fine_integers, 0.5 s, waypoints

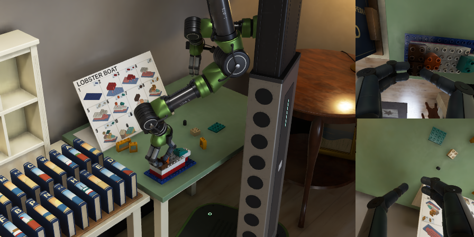R 280 -223 946, 0 0 -100, -17 98 0, 25, tips 0 -22 145, 12 21 147, -12 21 147. L 197 279 810, 0 2 -100, -31 -95 -2, 18, tips 0 18 129, 12 -17 130, -12 -17 130. Base. Camera -534 1718 1967, 36 -78 -51, -91 -42 1
27951,-22272,94607,2740,-31281,60,2522,0,-2162,14544,1151,2065,14651,-1151,2075,14676,19701,27923,80980,-30793,4927,93,1821,0,1799,12937,1151,-1731,13039,-1152,-1733,13032,0,0,0

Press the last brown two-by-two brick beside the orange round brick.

27954,-22271,94601,2740,-31275,58,2597,0,-2228,14536,1152,2139,14697,-1151,2128,14699,19678,27876,80686,-30789,4931,88,334,0,1235,12607,1152,-1321,12880,-1151,-1254,12828,10,-2,0
